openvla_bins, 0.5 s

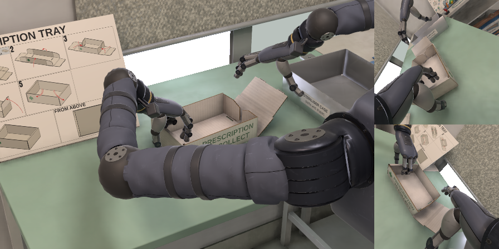R 200 -90 1525, -4 83 56, -86 -31 40, 96, tips 15 -37 106, 21 130 107, 4 130 108, -12 131 104, -30 123 86. L -36 41 1483, 7 82 57, -83 37 -42, 57, tips 15 -10 125, 23 -83 125, 6 -82 125, -10 -40 66, -21 -39 59. Base. Camera 882, -1 -84 -54

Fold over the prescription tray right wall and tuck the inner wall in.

131 127 127 128 126 126 255 128 128 128 128 128 128 128 128 128 128 128 128 128 128 128 128 128 128 128 128 128 152 128 128 128 128 128 128 128 128 128 128 128 128 128 128 128 128 128 128
